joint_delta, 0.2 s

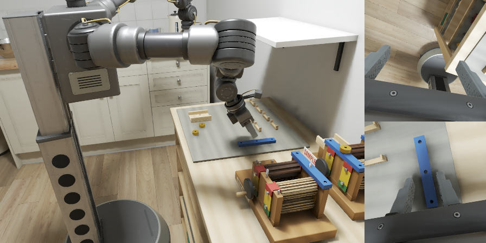R joints 94 38 -121 110 -57 -36 -11, 573 -292 66, 49 -9 -87, -19 -98 0, 38. L joints 118 34 -125 97 -70 21 149, 552 310 220, 0 0 -100, 0 -100 0, 110. Torso joints 741. Base. Camera 68 -1049 575, 27 85 -46, 95 -32 -5

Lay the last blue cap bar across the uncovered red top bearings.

R482499499471525500469500 L500499500499500500500500 B500500500
